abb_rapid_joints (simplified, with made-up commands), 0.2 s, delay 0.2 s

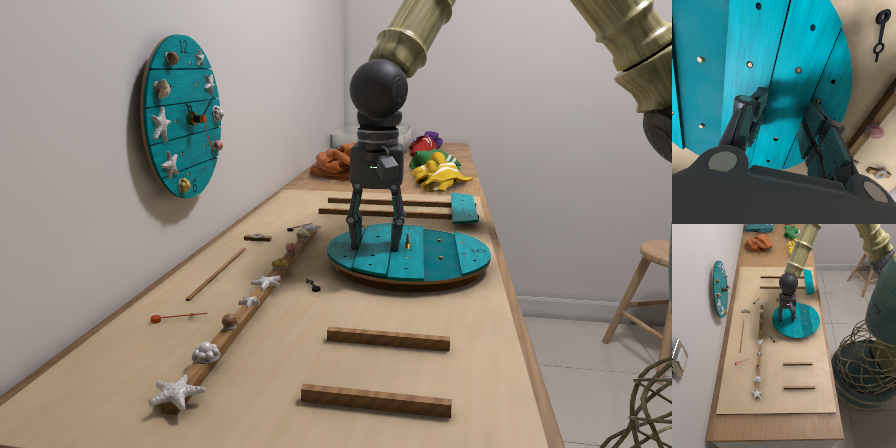R joints 146 13 24 114 -36 -42 145, 660 -108 56, 0 0 -100, 98 -22 0, 49. Torso joints 472. Base. Camera 775 709 317, -6 -96 -28, -100 6 -1
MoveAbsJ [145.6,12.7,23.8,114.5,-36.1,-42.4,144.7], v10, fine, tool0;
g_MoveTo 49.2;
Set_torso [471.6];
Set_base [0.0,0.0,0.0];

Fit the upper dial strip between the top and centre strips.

MoveAbsJ [145.4,12.9,23.8,114.4,-36.2,-42.4,144.3], v10, fine, tool0;
g_MoveTo 64.5;
